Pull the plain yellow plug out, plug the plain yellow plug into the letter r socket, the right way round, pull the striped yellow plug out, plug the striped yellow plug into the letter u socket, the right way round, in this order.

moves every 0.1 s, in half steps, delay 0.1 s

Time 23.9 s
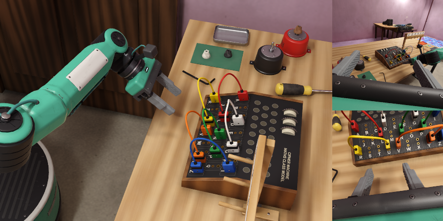C546 R512707459574565481475500403060e432656387 L485636570562507422421507439110e390702624

hold
hold
hold
hold
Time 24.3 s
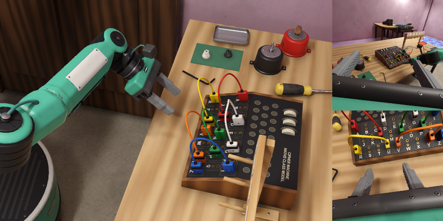C546 R512707459574565481475500403060e432656387 L485636570562507422421507439110e390702624

hold
hold
hold
hold
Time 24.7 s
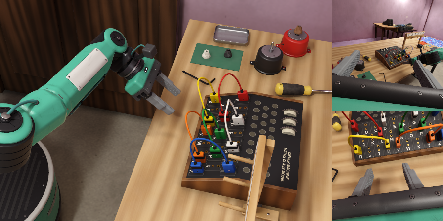C546 R512707459574565481475500403060e432656387 L485636570562507422421507439110e390702624

done
